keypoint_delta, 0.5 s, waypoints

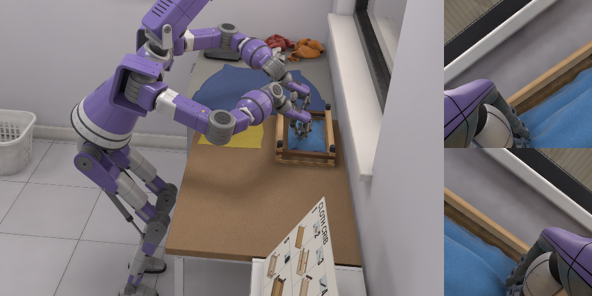R 347 1126 1895, 16 99 -2, 98 -16 -10, 0, tips 16 33 124, 23 45 124, 7 46 125, -10 43 56. L 369 1124 2098, 16 99 -2, -98 16 10, 0, tips 15 -32 124, 22 -45 124, 7 -46 125, -10 -43 56. Base. Camera 1209, 2 53 85, 100 -3 0

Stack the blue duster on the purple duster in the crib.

R535514497500499500500499500t501515496i499495498m499495497r500500500 L529516497510498499509497499t501486496i499504498m499506496r500501501 B500500500
